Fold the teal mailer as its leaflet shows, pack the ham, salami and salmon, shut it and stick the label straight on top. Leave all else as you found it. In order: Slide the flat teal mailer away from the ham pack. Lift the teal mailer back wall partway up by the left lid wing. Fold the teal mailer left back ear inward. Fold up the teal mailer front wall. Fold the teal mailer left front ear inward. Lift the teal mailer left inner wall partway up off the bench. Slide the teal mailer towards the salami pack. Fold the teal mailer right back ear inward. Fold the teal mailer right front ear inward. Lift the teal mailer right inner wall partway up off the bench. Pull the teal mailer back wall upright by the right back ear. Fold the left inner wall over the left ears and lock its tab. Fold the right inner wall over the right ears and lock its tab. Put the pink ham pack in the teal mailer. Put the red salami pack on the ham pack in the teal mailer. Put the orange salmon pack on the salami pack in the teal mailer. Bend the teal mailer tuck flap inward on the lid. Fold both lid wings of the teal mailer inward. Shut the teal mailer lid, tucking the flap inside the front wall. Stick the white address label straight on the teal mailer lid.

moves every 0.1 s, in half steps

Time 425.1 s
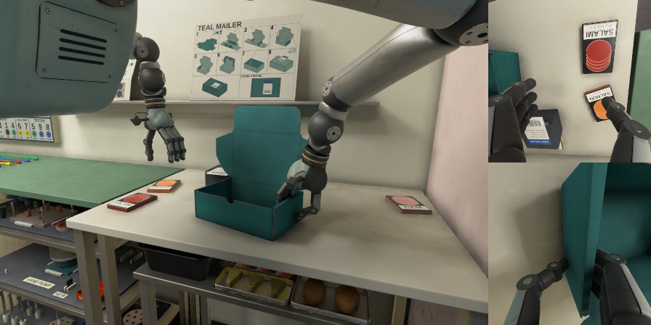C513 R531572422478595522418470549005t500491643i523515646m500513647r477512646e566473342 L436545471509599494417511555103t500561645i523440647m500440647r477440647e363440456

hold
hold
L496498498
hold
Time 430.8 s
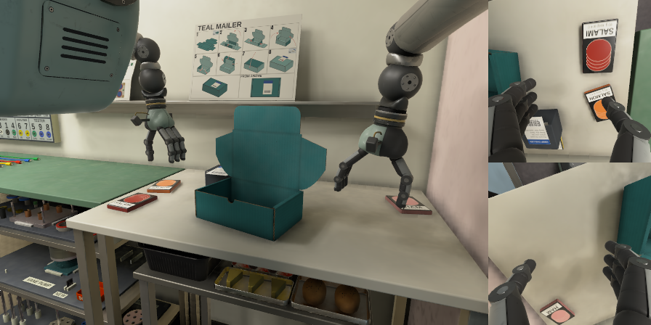C513 R571551403489599509419485556109t500436645i523562646m500562647r477562647e568461326 L436545471509599494417511555103t500561645i523440647m500440647r477440647e363440456

R584508537513504490500
R572510555519504484500
R565510568522504482500
R561508573522504482500
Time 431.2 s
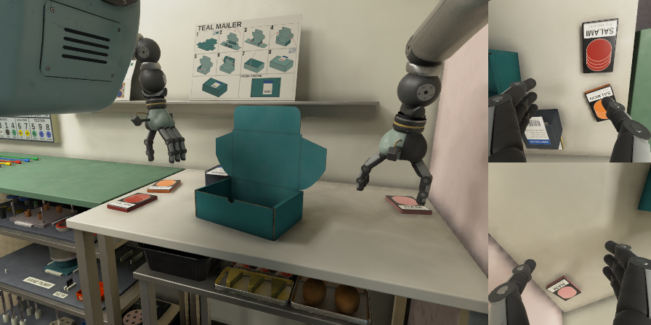C513 R586553413497598521419486557109t500436645i523562646m500562647r477562647e568462330 L436545471509599494417510555103t500561645i523440647m500440647r477440647e363440456

R560510574524504481500
R558512575525504483500
R560512574525504483500
R560512574524504481500e496512544
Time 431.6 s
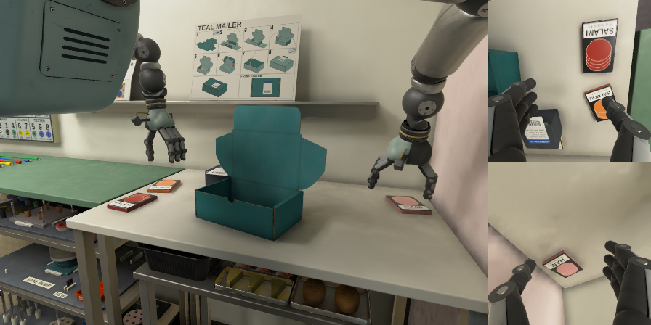C513 R602556432511592539419486557109t500436645i523562646m500562647r477562647e567465337 L436545471509599494417510555103t500561645i523440647m500440647r477440647e363440456

R559514572524506481500e494518545
R559518570525504483500e492526549
R559526561521504485500e487534554
R554532549516504488500e482540557
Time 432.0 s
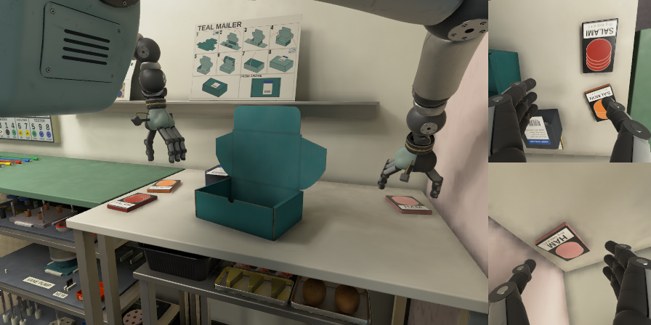C513 R614561445522584550419487557109t500436645i523562646m500562647r477562647e566470347 L436545471509599494417510555103t500561645i523440647m500440647r477440647e363440456

R543532538510502494500
R527520526507500496500
R514510515
hold
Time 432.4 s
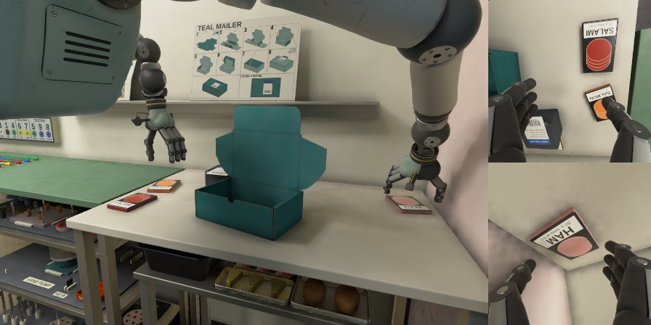C513 R622566451524580554419486556109t500436645i523562646m500562647r477562647e562476356 L436545471509599494417510555103t500561645i523440647m500440647r477440647e363441456

R497498499502502499500
hold
hold
R497496499
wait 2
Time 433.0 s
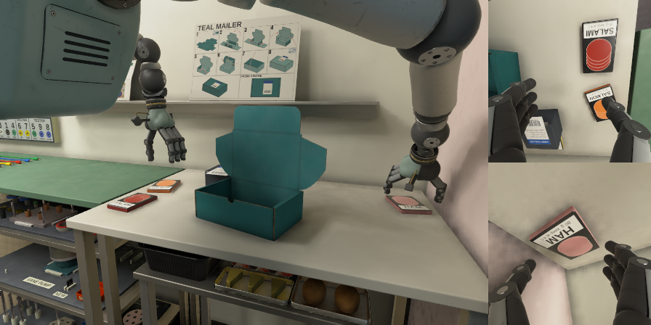C513 R622566451525580555419486557109t500436645i523562646m500562647r477562647e562476356 L436545471509599494417510555103t500561645i523440647m500440647r477440647e363441456

R496494498
hold
hold
hold
R497514495
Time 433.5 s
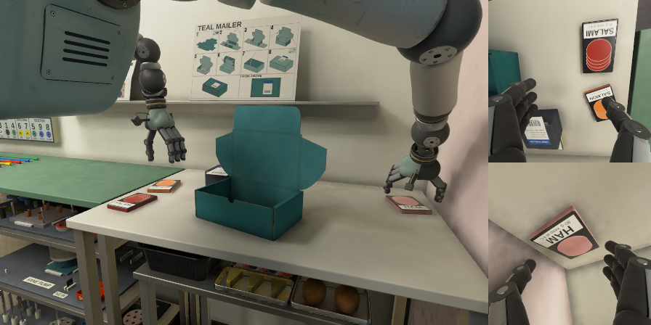C513 R622566451525580555419486557109t500436645i523562646m500562647r477562647e562476356 L436545471509599494417510555103t500561645i523440647m500440647r477440647e363441456

R496532493500502500500
R496536493
R496528498
R496516498
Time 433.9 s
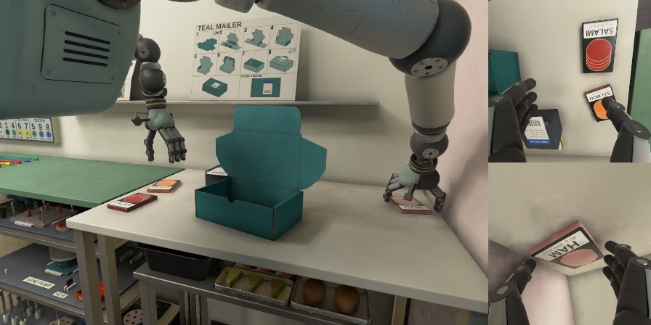C513 R622573450525580554420486558109t500436645i523562646m500562647r477562647e561480358 L436545471509599494417510555103t500561645i523440647m500440647r477440647e363441456

hold
hold
Rt500503500i500498500m500498500r500498500
Rt500507500i500494500m500495500r500495500
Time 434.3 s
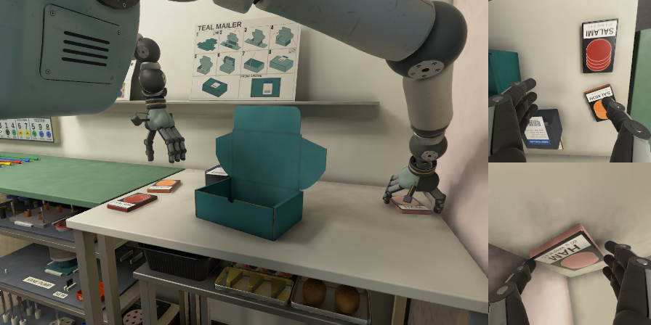C513 R622574450526580554419487558108t500436645i523561646m500561647r477561647e560481358 L436545471509599494417510555103t500561645i523440647m500440647r477440647e363441456

Rt500510500i500491500m500492500r500492500
Rt500512500i500490500m500490500r500490500
Ri500489500m500489500r500489500
Rt500507500i500489500m500489500r500489500
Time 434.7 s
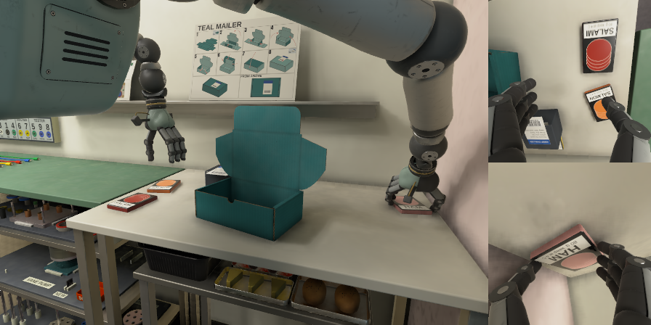C513 R622574450526580554420487558086t500446645i523549646m500549647r477549647e561481358 L436545471509599494417510555103t500561645i523440647m500440647r477440647e363441456

Rt500506500i500494500m500495500r500495500
Rt500495500i500501500m500495500r500495500
Rt500498500i500498500m500499500r500499500
Rt500503501i500496500m500498500r500498500
Rt500511500i500491500m500494500r500494500
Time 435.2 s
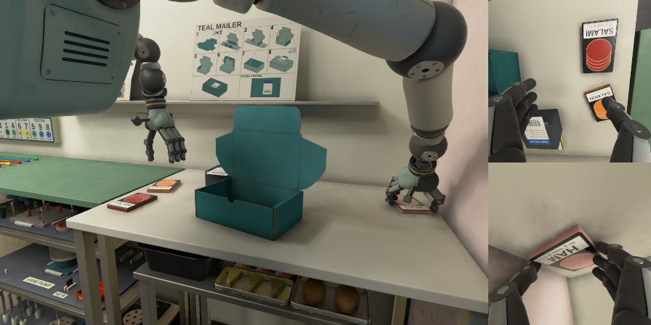C513 R622574451526580554419487558082t500445645i523548646m500545647r477544647e560481358 L436545471509599494417511555103t500561645i523440647m500440647r477440647e363441456

hold
R493498495500502500500t500511500i500490500m500494500r500494500
R469498483500508500500t500510500i500488500m500495500r500495500
R447496469500512500500t500510500i500486500
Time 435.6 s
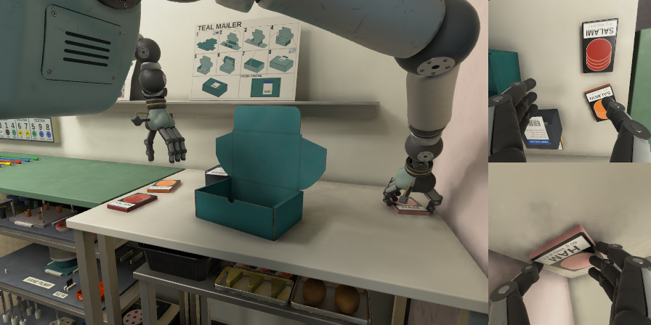C513 R618574449528580553422486561072t500449645i523548646m500538647r477537647e562480355 L436545471509599494417511555103t500561645i523440647m500440647r477440647e363441456

R436496461500516500500
R434496462500516500500
R435496464500516500500
R435498464500516500500
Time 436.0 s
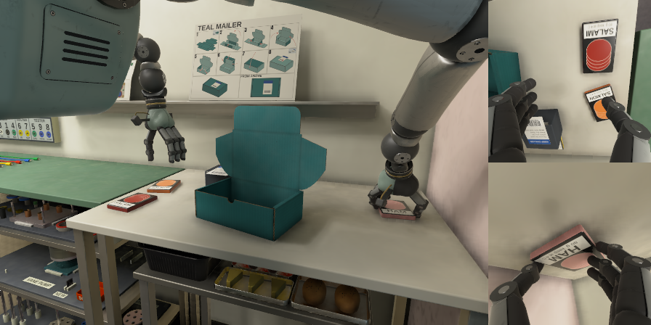C513 R605574440534580549430486570069t500449645i523548647m500536647r477536647e565477342 L436545471509599494417511555103t500561645i523440647m500440647r477440647e363441456

R435498464500516500500e505490476
R438496465500516500500
R438496465500516500500
R440498465500514500500t500507501i500489500
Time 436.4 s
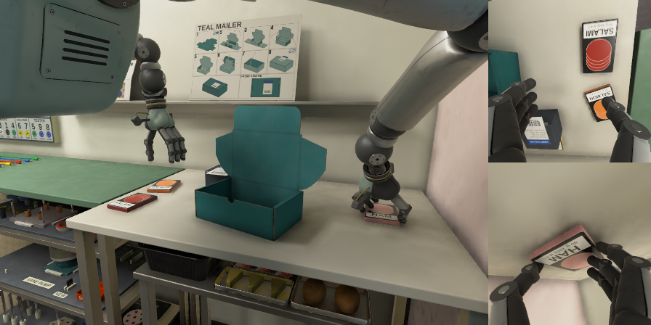C513 R591574433540580545439486578069t500449645i523548647m500536647r477536647e566475335 L436545471509599494417511555103t500561645i523440647m500440647r477440647e363441456

R462496478500510500500t500502500i500496500
Rt500499500i500501500m500501500
R497498499r500501500
Rt500499500m500502500r500502500
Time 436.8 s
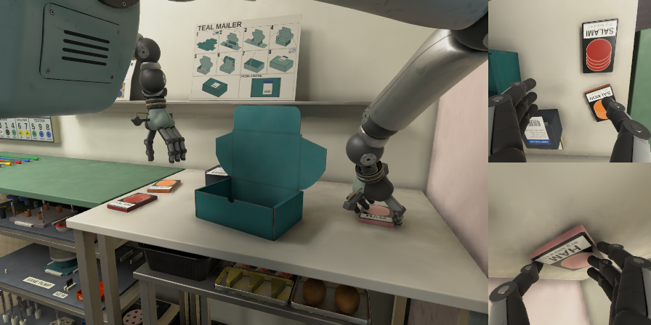C513 R588574431541580544442486580071t500448645i523550647m500536647r477536647e566475334 L436545471509599494417510555103t500561645i523440647m500440647r477440647e363441456

Rt500499500i500501500m500502500
Rt500497500i500503500m500504500r500504500
Rt500494500i500507500m500509500r500509500
Rt500492500i500509500m500515500r500515500
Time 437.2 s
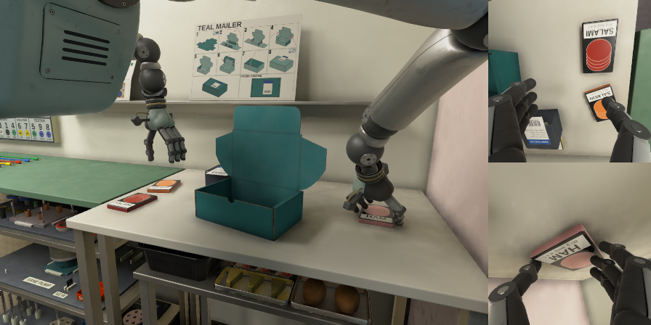C513 R588574431541580544442486580081t500444645i523555647m500543647r477542647e566475334 L436545471509599494417510555103t500561645i523440647m500440647r477440647e363440456

Rt500495500i500506500m500514500r500515500
Rt500499500i500502500
Rt500501500i500499500
Rt500502500i500498500
Ri500497500m500501500
hold
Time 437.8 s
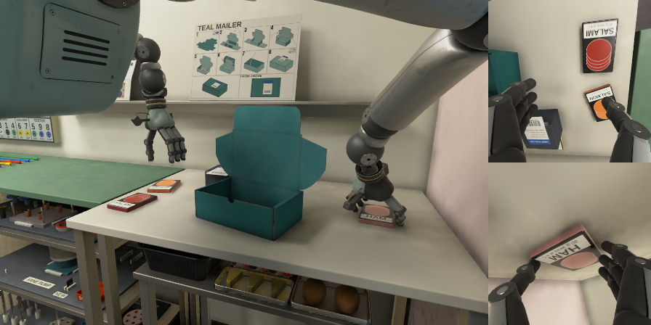C513 R588574431541580544442486580094t500443645i523556647m500555647r477555647e566475334 L436545471509599494417510555103t500561645i523440647m500440647r477440647e363440456

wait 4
R496498498
hold
hold
R499498498
R499494498t500498500i500501500m500503500r500502500
R497478499t500495500i500504500m500505500r500505500
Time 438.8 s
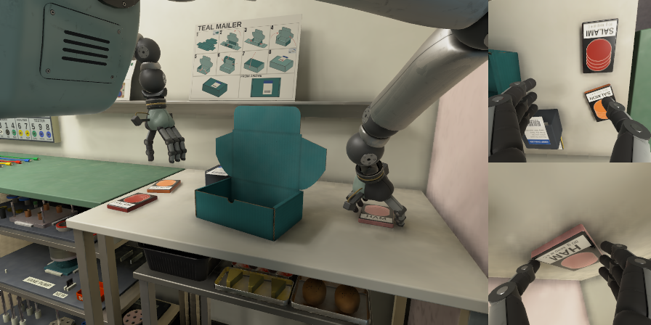C513 R588574431541580544442486580095t500443645i523556647m500555647r477555647e566475334 L436545471509599494417510555103t500561645i523440647m500440647r477440647e363440456

R498462501498498501500m500505500
R502466503485488506500
R502478508475478512500
R502486511468472516500
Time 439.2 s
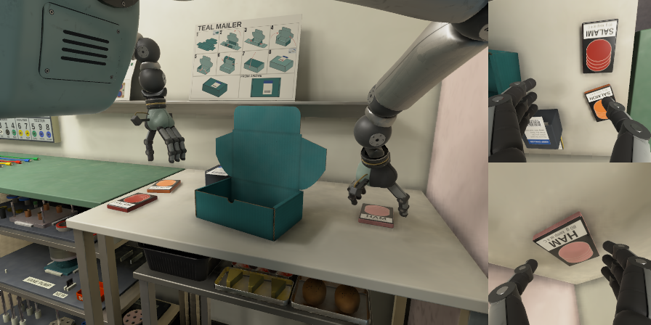C513 R589568432531587537433492574103t500439645i523559647m500560647r477559647e567472335 L436545471509599494417510555103t500561645i523440647m500440647r477440647e363440456

R502488511466472517500
R502486511468472516500
R503488510468472516500
R503488510466472517500
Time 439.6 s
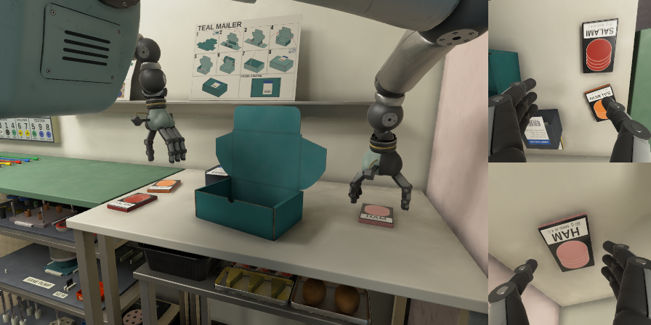C513 R590566434513597519419499559104t500439645i523559647m500560647r477559647e565471350 L436545471509599494417510555103t500561645i523440647m500440647r477440647e363440456

R502488511468474516500
R499488510473478513500
R498490508480484509500
R498492504487490505500e464492572
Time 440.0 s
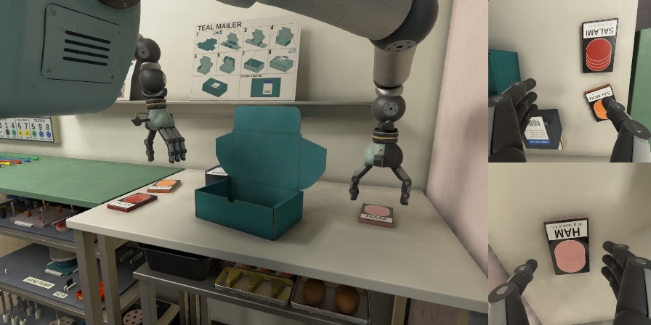C513 R590564436501600502411499546104t500439645i523559647m500560647r477559647e558469370 L436545471509599494417510555103t500561645i523440647m500440647r477440647e363440456

R498494501492494502500e471492554 L498498497
hold
hold
hold
R496498498500500500500
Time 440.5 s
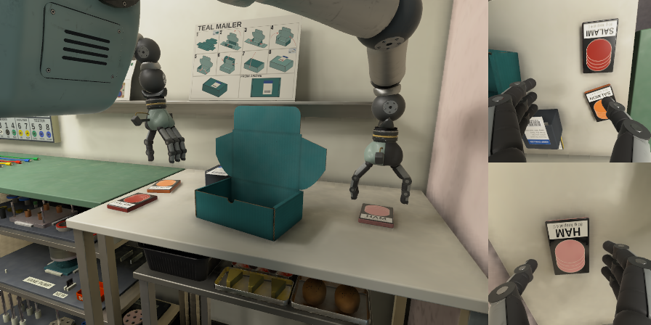C513 R590564436500600500411500545104t500439645i523559647m500560647r477559647e555468376 L436545471509599494417510555103t500561645i523440647m500440647r477440647e363440456

R496500498t500503500i500499500m500499500r500499500
R496512498t500504500i500500499m500500499
R498526497t500507501i500498500m500498500r500498500
R498532497500502500500t500501500m500498500r500498500
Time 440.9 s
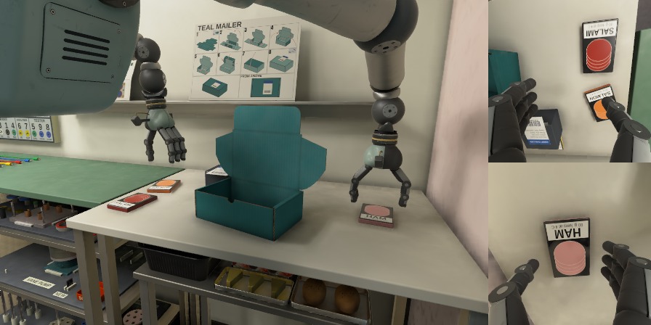C513 R590567436500600500410500545099t500442645i523559646m500559646r477559647e554470377 L436545471509599494417511555103t500561645i523440647m500440647r477440647e363440456

R499532498t500501500
R497524499t500504501i500496501m500496501r500497501
R496518498t500499500i500499500m500499500r500499500
R495514496
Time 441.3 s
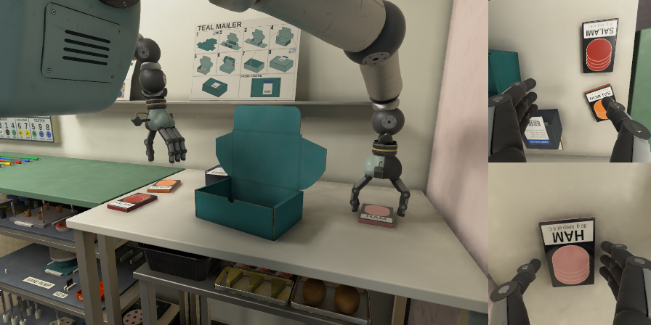C513 R591573436500600500411500545095t500444646i523556647m500556647r477556647e551474380 L436545471509599494417511555103t500561645i523440647m500440647r477440647e363440456

R495514496
hold
R496500498
hold
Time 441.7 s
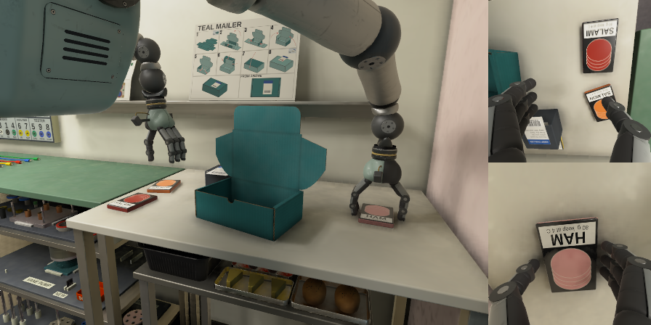C513 R591576436500600500411500545097t500442645i523556647m500557647r477556647e550475381 L436545471509599494417511555103t500561645i523440647m500440647r477440647e363440456

Rt500502500i500497500m500497500r500497500
Rt500506500i500494500m500493500r500493500
Rt500509500i500491500m500490500r500490500
Rt500510500i500489500m500489500r500489500
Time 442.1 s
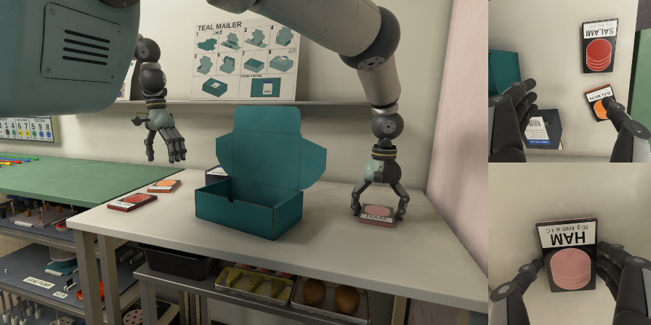C513 R591576436500600500411500545083t500448645i523549647m500549647r477549647e550475381 L436545471509599494417511555103t500561645i523440647m500440647r477440647e363440456

Rt500508500i500489500m500489500r500490500
Rt500495500i500500499m500501500r500501500
Rt500499500i500501500m500499500r500499500
Rt500505500i500499500m500499500r500499500
Rt500512500i500493500m500492500r500492500
hold
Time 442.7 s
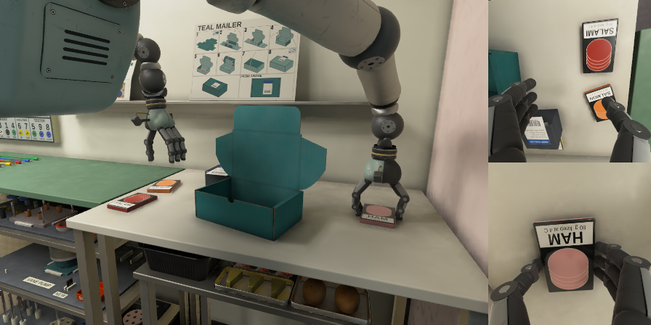C513 R591576436500600500411500545080t500448645i523546647m500546647r477546647e550475381 L436545471509599494417511555103t500561645i523440647m500440647r477440647e363440456

R495488496t500511500i500492500m500491500r500492500
R495472496i500493500
R495458496m500493500
R495454496i500494500
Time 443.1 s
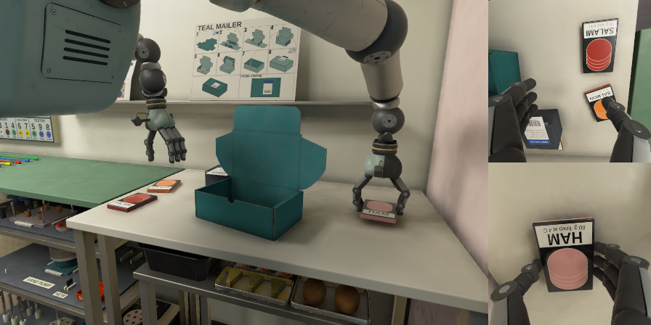C513 R591571436500600500411500545078t500448645i523544647m500544647r477544647e552472378 L436545471509599494417511555103t500561645i523440647m500440647r477440647e363440456

R495466496
R496480498
hold
hold
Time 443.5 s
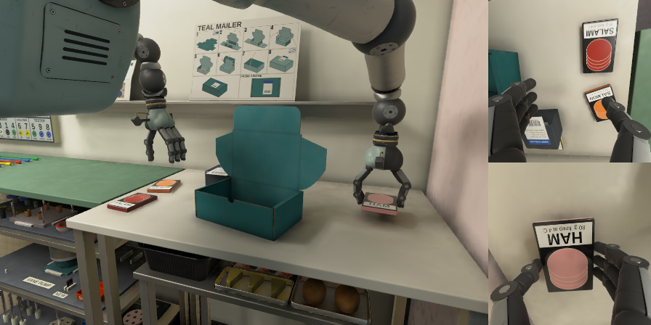C513 R590567436500600500411500545078t500448645i523544647m500544647r477544647e553470377 L436545471509599494417510555103t500561645i523440647m500440647r477440647e363440456

hold
hold
hold
R494496494
hold
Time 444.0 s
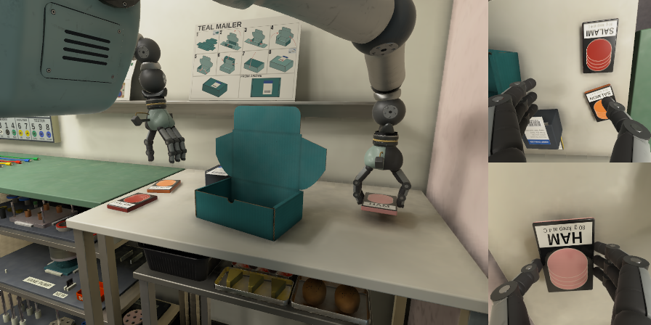C513 R590567436500600500411500545078t500448645i523544647m500544647r477544647e554470377 L436545471509599494417510555103t500561645i523440647m500440647r477440647e363440456

hold
hold
R495452496
R491408493e518436483
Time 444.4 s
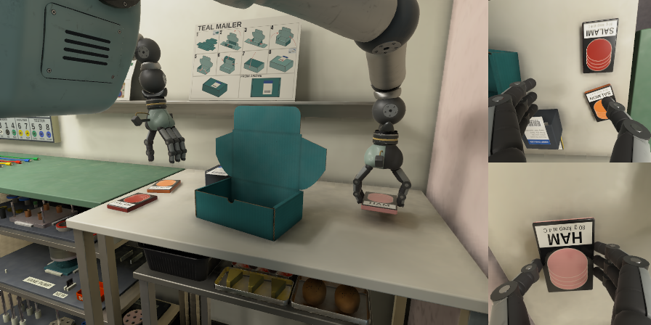C513 R590563436500600500411500545079t500448645i523544647m500544647r477544647e555468375 L436545471509599494417511555103t500561645i523440647m500440647r477440647e363440456

R478400474500502500500e528420456
R460418452499504498500e533426434 Le505504501
R445452433500506500500e533454418
R434480423500506500500e528474417
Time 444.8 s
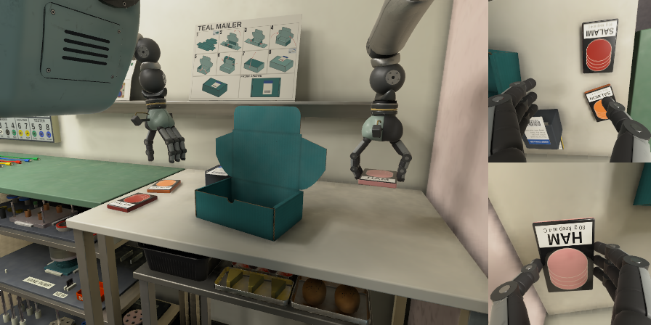C513 R583547427501600500412500548078t500448645i523544647m500544647r477544647e563453360 L436545471509599494417511555103t500561645i523440647m500440647r477440647e363441456

R429494419498504501500e523484417
R428498420499504503500e517496423
R425500419499504503500e512504426
R426498421498504501500
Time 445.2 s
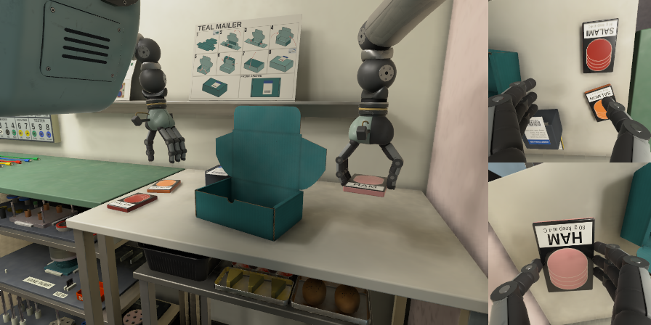C513 R568547410500600500414500551078t500448645i523544647m500544647r477544647e567451340 L436545471509599494417510555103t500561645i523440647m500440647r477440647e363441456

R423496427500506500500
R417496442500506500500
R408498477498504501500
R403498517498504501500
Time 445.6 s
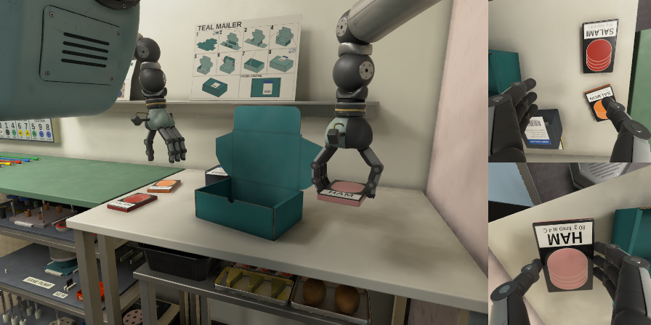C513 R552546398501600500416500554078t500448645i523544647m500544647r477544647e568453332 L436545471509599494417510555103t500561645i523440647m500440647r477440647e363441456

R409498546498504501500
R413498560498504501500e488480598
R415498564501504502500e477478604
R416498563e468468604
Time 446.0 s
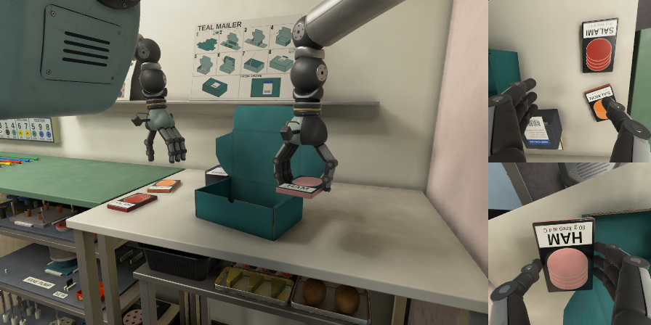C513 R533546409500600500418501557078t500448645i523544647m500544647r477544647e565450352 L436545471509599494417511555103t500561645i523440647m500440647r477440647e363441456

R416498563e459476608
R417496565e456488600
R418504566e452500596
R423516563e447508591
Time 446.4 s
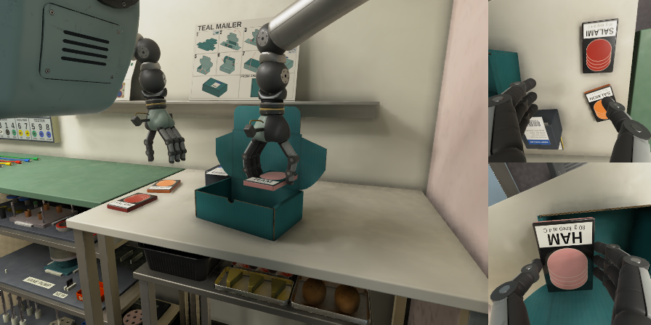C513 R513547425500600500418500557078t500448645i523544647m500544647r477544647e555446374 L436545471509599494417510555103t500561645i523440647m500440647r477440647e363441456

R441544550
R460574535
R483592515
R497596502
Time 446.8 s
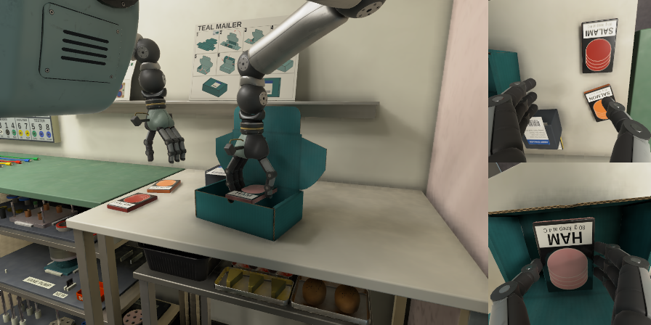C513 R504562434500600499418500557078t500448645i523544647m500544647r477544647e547455387 L435545471509599494417511555103t500561645i523440647m500440647r477440647e363441456

R502568496
R501536497
R499522498
R500518500t500509500i500496500m500495500r500495500
